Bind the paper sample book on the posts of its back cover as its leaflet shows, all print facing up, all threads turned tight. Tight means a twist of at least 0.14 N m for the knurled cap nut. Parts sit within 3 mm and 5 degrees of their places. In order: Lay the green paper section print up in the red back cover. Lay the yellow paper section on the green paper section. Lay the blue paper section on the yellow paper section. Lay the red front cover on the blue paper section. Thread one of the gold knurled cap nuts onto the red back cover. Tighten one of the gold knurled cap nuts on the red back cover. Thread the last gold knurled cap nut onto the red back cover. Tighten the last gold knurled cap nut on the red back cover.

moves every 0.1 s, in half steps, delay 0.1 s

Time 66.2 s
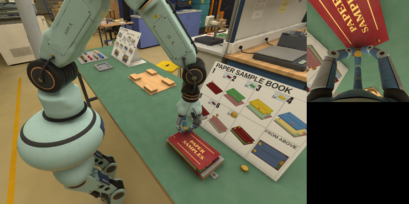C535 R530614365500600499409500542016t500486646i514508646m485508646e472487377

R500506500
R500506500
hold
R500502500
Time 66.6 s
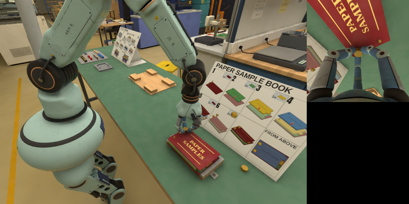C535 R530615365500600499409500542016t500486646i514509646m485509646e473488376

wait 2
R500502500500534500500
R500502500500570500500t500509496i488492494m513493493
R500502500500596500500
R500502500499612502500
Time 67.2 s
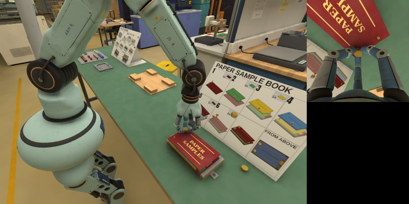C535 R530615365500600499422501562016t500486646i514508646m485509646e473488376

R500502500499620502500
R500502500500618500500i486494493m511491494
R501502498500618500500
R501502498499618502500
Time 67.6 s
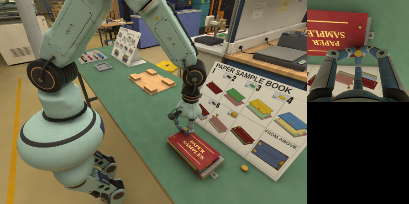C535 R530615365499600499486501599016t500485646i515507646m486509646e473488376

R503502499499618502500
R503502499500618500500
R503502499500618500500i485495493m509491494
R503502499500620500500
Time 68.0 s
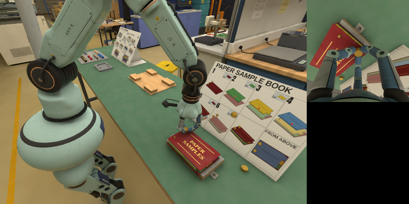C535 R529615365499600500575501566016t500485646i515507646m486509646e473488376

R503502499500620500500
R501500498500620500500
R501500498500618500500
R502502496500616500500
